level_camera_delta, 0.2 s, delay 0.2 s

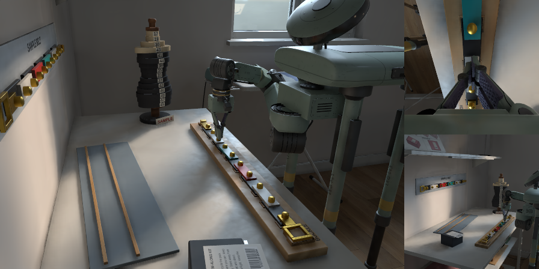R 73 450 1156, -1 100 0, -96 -1 -27, 0. Base. Camera 514, 1 37 93, 100 -2 0

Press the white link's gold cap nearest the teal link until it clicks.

R497493511500500498501 B500500500
